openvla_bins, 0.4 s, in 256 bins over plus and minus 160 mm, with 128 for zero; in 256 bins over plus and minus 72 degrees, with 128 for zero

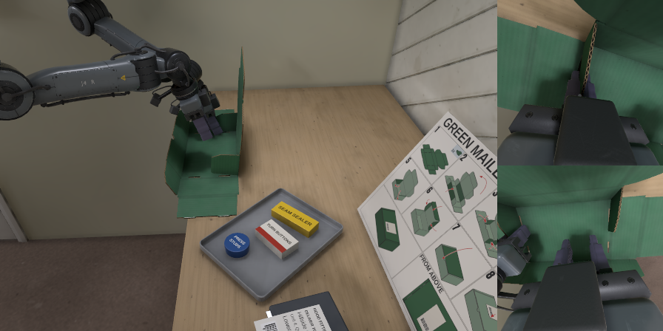R -119 -95 1023, 31 73 61, 15 59 -79, 33. L -103 -118 1203, 37 71 60, 16 58 -79, 7. Base. Camera 1455, -3 -80 -59

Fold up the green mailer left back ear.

92 164 75 128 136 136 0 128 128 128 128 128 128 0 128 128 128
